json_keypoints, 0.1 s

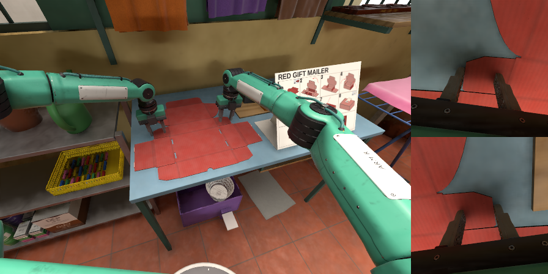R 787 -45 15, -3 8 -100, 36 -93 -8, 45. L 669 263 14, 3 -7 -100, 37 -93 7, 47. Base. Head 4 44. Camera 136 8 514, 72 5 -70, 7 -100 0
{"right": {"points": [791.1, -54.7, 134.3, 775.5, -14.9, 17.5, 798.8, -75.9, 12.0]}, "left": {"points": [665.2, 271.1, 134.1, 680.7, 232.2, 16.8, 656.3, 294.3, 12.0]}, "base": [0.0, 0.0, 0.000], "head": [0.072, 0.768]}

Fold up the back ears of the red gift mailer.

{"right": {"points": [791.6, -54.0, 132.6, 775.6, -14.1, 15.9, 798.8, -74.5, 10.2]}, "left": {"points": [666.6, 267.9, 129.0, 682.4, 227.8, 12.3, 658.8, 288.0, 6.5]}, "base": [0.1, 0.0, 0.000]}
